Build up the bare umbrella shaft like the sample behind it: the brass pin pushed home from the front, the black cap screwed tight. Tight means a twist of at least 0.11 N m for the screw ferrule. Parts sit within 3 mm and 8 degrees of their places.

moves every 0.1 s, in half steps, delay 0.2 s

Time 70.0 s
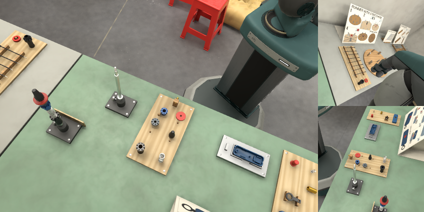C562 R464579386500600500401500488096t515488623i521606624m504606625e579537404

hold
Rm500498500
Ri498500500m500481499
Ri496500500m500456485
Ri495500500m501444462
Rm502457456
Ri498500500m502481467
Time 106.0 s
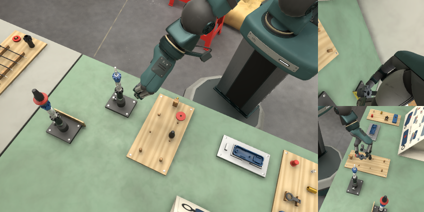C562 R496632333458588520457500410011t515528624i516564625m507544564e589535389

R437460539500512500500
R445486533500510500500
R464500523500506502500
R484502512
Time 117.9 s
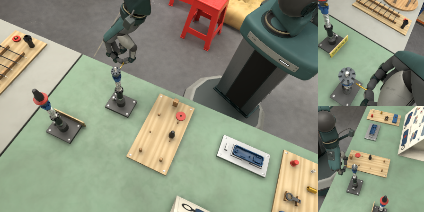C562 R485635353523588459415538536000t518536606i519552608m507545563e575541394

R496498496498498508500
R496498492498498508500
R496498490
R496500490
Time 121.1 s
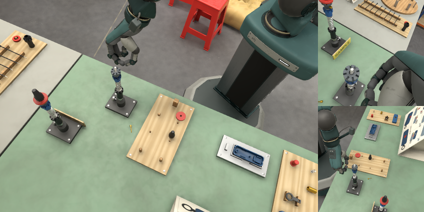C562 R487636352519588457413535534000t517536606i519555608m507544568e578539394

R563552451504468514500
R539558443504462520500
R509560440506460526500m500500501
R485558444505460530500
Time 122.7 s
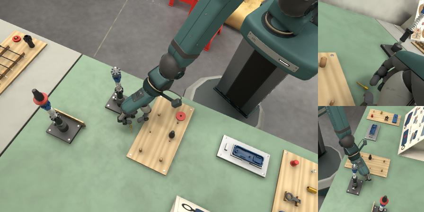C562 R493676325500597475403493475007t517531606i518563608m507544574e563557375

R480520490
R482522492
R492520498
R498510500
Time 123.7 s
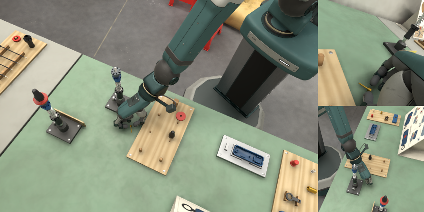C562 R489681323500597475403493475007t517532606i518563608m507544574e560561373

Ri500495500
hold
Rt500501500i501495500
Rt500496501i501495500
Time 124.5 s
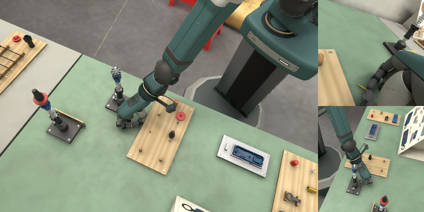C562 R489681323500597475403493475000t518534606i519552608m506544574e560561373

R500492500i500498499m500500497
R500480500t500502500m500500497
R502470498t500501500i500499499m500500497
R506462500m500500497
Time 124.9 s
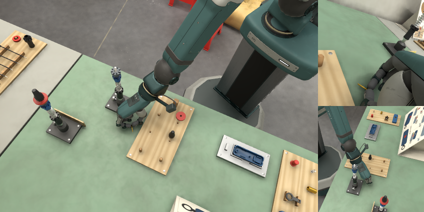C562 R489680323500597475403493475000t518536606i519553607m507544571e560561374

R518450510498506494500
R532442521496512488500t500502500i500498500
R541448535496518482500
R545458545496522478500
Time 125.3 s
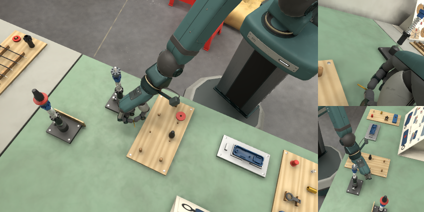C562 R492671325502596474403496478000t518536606i519553607m507544568e565555376

R541462549494524478500t500503499i501497499
R535460551496526478500i501497498
R523458552496528478500t500504498i501496498m500500499
R509454554496530480500m500500498
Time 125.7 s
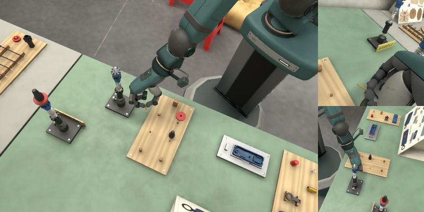C562 R502661334511594468401510495000t518536606i519553608m507544568e574544383

R491452560496530482500
R473448562498530484500m500501498
R461444563498532484500
R455444563498532486500
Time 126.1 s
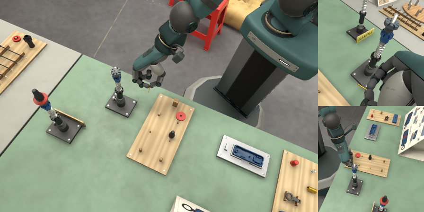C562 R503651346517591462404524516000t518536606i519553608m507544566e581538391

R451448555498528488500
R449454541498522490500
R454468517500512494500
R464482497t500503499i500497498
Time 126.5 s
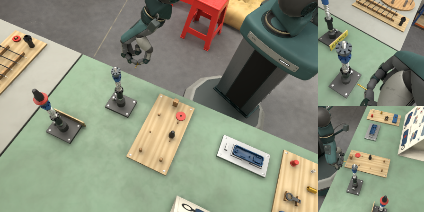C562 R493639358517588456413534536000t518536606i519553608m507545565e583536396

R480494494500500500500m500499501
Rm500499502
hold
R500500500m500500502
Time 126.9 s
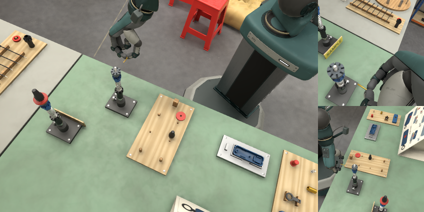C562 R487635358517588456415536539000t518536606i519553608m507544565e579538396

R498500498
R496500494502498496500
R494500488504496492500
R490500482504496488500
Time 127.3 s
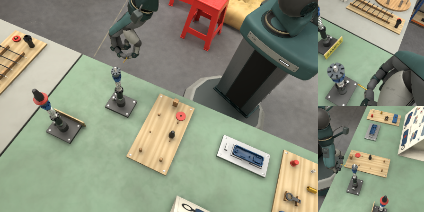C562 R487635358517588456415536539000t518536606i519553608m507544567e579538396

R488500478504496486500
R490500480504496488500
R492500486504496490500
hold
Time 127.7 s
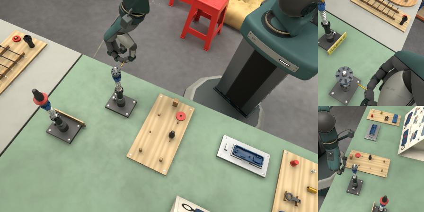C562 R485635354527588460417542537000t518536606i519553608m507544567e574541394

R498500498
hold
hold
R500500496
R498500492500498500500
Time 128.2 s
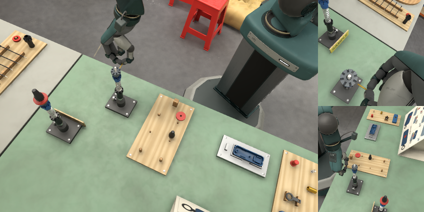C562 R484635352530587461418544537000t518536606i519553608m507544567e571544392

R496502490
R496502492
R496500492
R498500494
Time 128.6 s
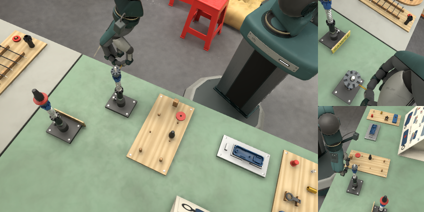C562 R484635351530587462418545536000t518536606i519553608m507544567e571544392

R500500496500498500500
hold
hold
R498500498
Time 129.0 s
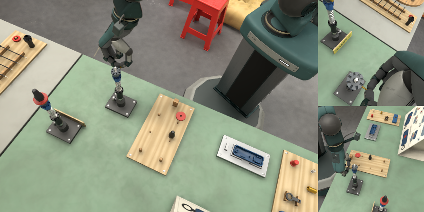C562 R483635350531587462418544535000t518537606i519553608m507544567e570545391

hold
R496500496
R496498494
R498500494
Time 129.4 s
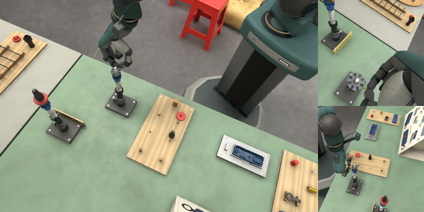C562 R483635349531587462418544535000t518537606i519553608m507544567e570545391

R498500496
R498500498
hold
hold
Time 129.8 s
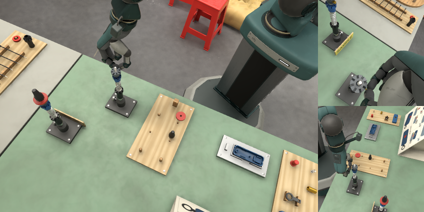C562 R482635348531587462418545535000t518537606i519553608m507544567e569545390

hold
Rt500502499i500498499
Rt500501500i500499500
Rt500499500i500501500
Rt500496500i500503500
Rt500494501i499505499
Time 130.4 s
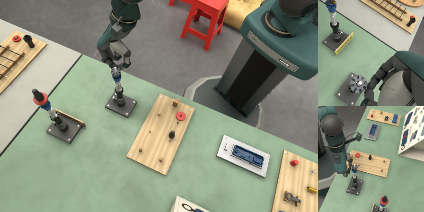C562 R482635348531587462418545535000t518536607i519553609m507544567e569545390

Rt500494500i499509499m500500502
Rt500498500m500499504
hold
R502500502m499500504
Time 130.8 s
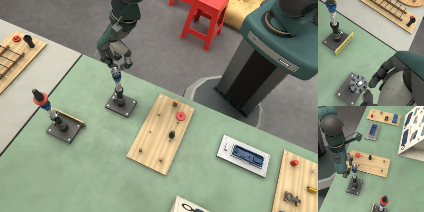C562 R482635348531587462418545535006t517531607i518560608m507544568e569545390

R508500510500500502500m499500503
R514498516498502504500
R522496506496504508500
R524498494494504512500
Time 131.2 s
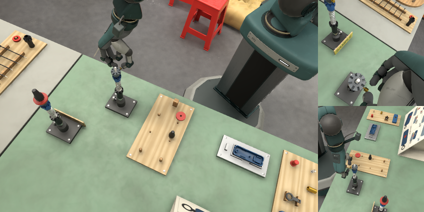C562 R483635350530587461417544535006t517531607i518563608m506543573e570545391

R516498488494502512500
R504498486
R498500486
R496500488
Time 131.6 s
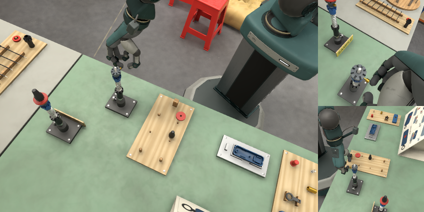C562 R487635348522588457415539535006t517531607i518563608m506543574e576541392

R496498490500500500500
R496500490
hold
R500500500
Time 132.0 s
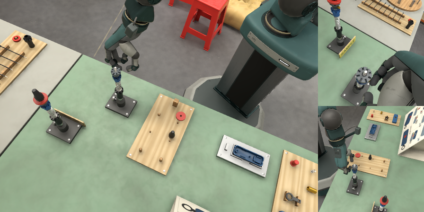C562 R486634346522587457415539535006t517531607i518563608m506543574e575541391

R506496512
R512494524500500502500
R515494532500500502500
R513492530502500502500
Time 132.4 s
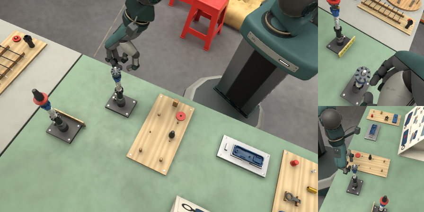C562 R487634347522588457415539535006t517531607i518563608m506543574e576541392

R508496518
hold
R500500500500500500500
R498500500
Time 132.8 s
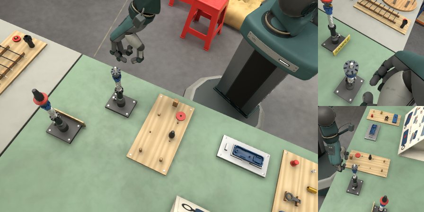C562 R489633352521588457414538536006t517531607i518563608m506543574e579538394

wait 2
R518506494500490506500t499488501i498512500
R536512487502480512500t498487500i498513500
R552518481504472518500t499489500
R562528477504466524500
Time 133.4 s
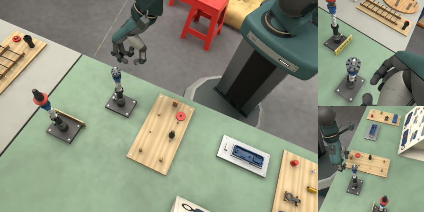C562 R492634351520589459412535531015t517526607i517568608m506543574e581538395

R567534473503462528500
R565540473505462528500
R559548473505462528500
R557556471505462528500
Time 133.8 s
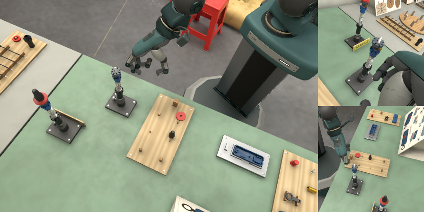C562 R505641347513593466402516507026t516519607i516576608m506543574e589534395

R555560471505464530500
R553562471505464530500
R553562473505466530500
R553562473505466532500
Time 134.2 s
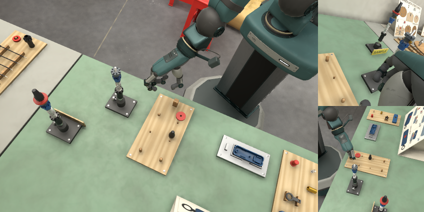C562 R516653342500596473402494479026t516518607i516576608m506543574e589534392

R553562473505466532500
R548558475505470530500
R542546479504476524500
R534530483502482516500
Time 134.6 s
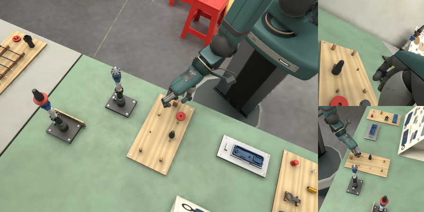C562 R526667336483596476415473454026t516518607i516576608m506543574e582540383

R520516490
R506506496500498502500
hold
hold
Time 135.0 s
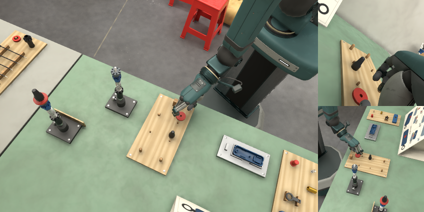C562 R532673334476594476424466445026t516518607i516576608m506543574e577546375

hold
hold
R498502498504500492500
R496504496510500484500
R496508496516502478500
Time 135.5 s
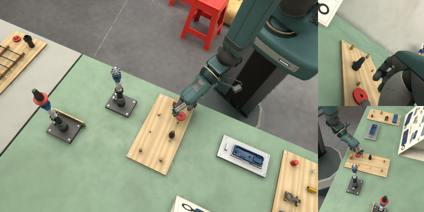C562 R532673334476594476424467445026t516518607i516576608m506543574e576546375

R494510496518502474500
R494512496518502474500
R496516498516502476500
R498518500512502484500
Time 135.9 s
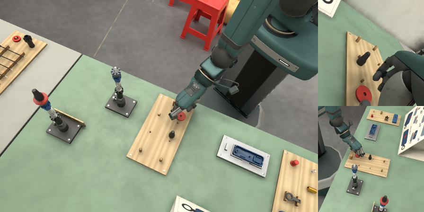C562 R531675333493599488419487443026t516518607i516576608m506543574e579544377

R498520500506500492500
R500514500
hold
R500500500500500500500
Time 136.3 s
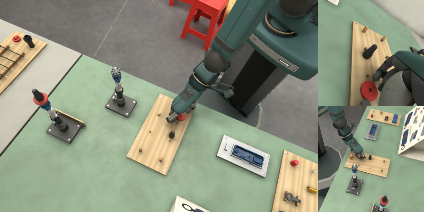C562 R531679333503600495418500443026t516518607i516576608m506543574e578545376

Rt500499500
Rt501505500i501495500
hold
hold
Ri500495500
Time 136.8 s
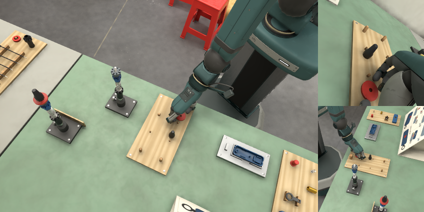C562 R531679333503600496418500443023t517520607i517574608m506543574e577545376

Ri500495500
hold
Rt499499500i500499500
Rt499501499i500499499m500500499
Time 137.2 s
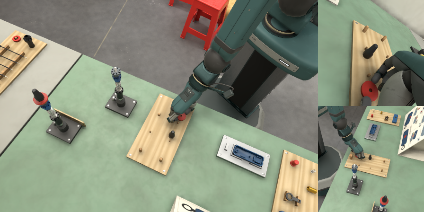C562 R531679333503600495418500443017t517523607i517568608m506543574e577546376

R500498500t500503499i501498499m501500497
R500484500
R498468500t501504499i501496499m500500497
R494452502500502500500i500496499m500500497
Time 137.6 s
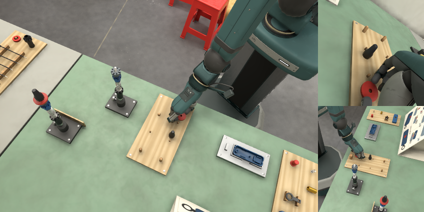C562 R531679333503600496418500443016t517524606i517568607m506543572e578545376

R486440504m500500497
R466430507500506500500m500500497
R448424511500510500500m500500497
R438424513500512498500
